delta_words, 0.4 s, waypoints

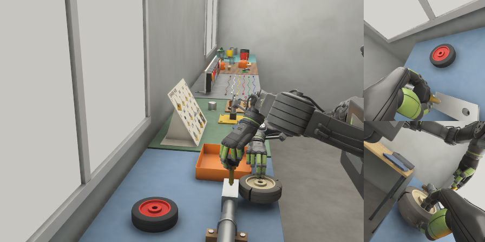R 293 584 1174, -10 86 -50, -15 -51 -85, 27, tips 16 31 123, 23 73 125, 6 73 125, -10 42 56, -22 41 51. L 163 472 1028, 0 100 0, 82 0 57, 19, tips 15 -28 124, 23 -62 125, 6 -63 125, -10 -43 56, -22 -42 51. Base. Camera 652, 0 30 95, 100 -1 0

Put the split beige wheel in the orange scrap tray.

R right 36 up 43 away 15 tipnear 1 cw 6 close 14t505537481i498480494m499480492r500500500l501499501 L up 1 tipaway 0 close 15t501479493i499511496m500511495r500500500l500500500 B500500500
